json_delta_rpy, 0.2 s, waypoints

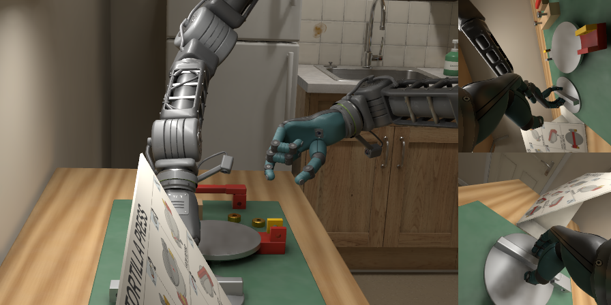R 416 201 37, 0 0 -100, 32 95 0, 46, tips 15 17 124, 21 77 125, 4 77 125, -12 78 122. L 242 178 186, 63 62 -46, -70 72 1, 20, tips 15 -23 124, 15 -71 125, 7 -44 74, -10 -40 66. Base. Camera 742 1114 496, -38 -89 -25, -92 38 4

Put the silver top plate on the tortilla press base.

{"right": {"position": {"x": -0.4, "y": -0.4, "z": -0.8}, "rotation": {"roll": -0.1, "pitch": 0.1, "yaw": 0.0}, "grip": 0.38, "thumb": {"thumb_x": 0.0, "thumb_y": 5.0, "thumb_z": 0.0}, "index": {"index_x": 0.0, "index_y": -5.0, "index_z": 0.0}, "middle": {"middle_x": 0.0, "middle_y": -5.0, "middle_z": 0.0}, "ring": {"ring_x": 0.0, "ring_y": -5.0, "ring_z": 0.0}}, "left": {"position": {"x": -0.1, "y": -0.1, "z": 0.0}, "grip": 0.20, "thumb": {"thumb_x": 0.1, "thumb_y": 0.3, "thumb_z": 0.1}, "index": {"index_x": -0.1, "index_y": -0.2, "index_z": 0.0}, "middle": {"middle_x": -0.1, "middle_y": 0.0, "middle_z": -0.6}, "ring": {"ring_x": 0.0, "ring_y": 0.0, "ring_z": -0.2}}, "base": {"forward": 0.0, "left": -0.1, "turn_left": 0.0}}
